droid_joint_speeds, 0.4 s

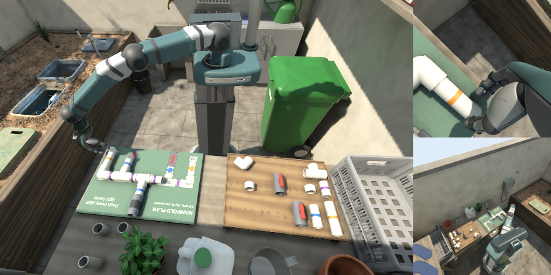R joints 67 84 39 57 28, 336 -575 961, 5 60 -80, -7 -80 -60, 40, tips 15 19 125, 24 74 125, 7 74 125. Torso joints 877. Base. Camera 877 -55 1732, -61 0 -79, 2 100 -2

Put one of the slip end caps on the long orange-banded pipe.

[0.01, -0.04, 0.05, -0.01, -0.01, 0.58, 0.000, 0.000, 0.000, 0.000, 0.000, 0.000, 0.000, 0.000, 0.000, 0.000, 0.000, 0.000, 0.000]
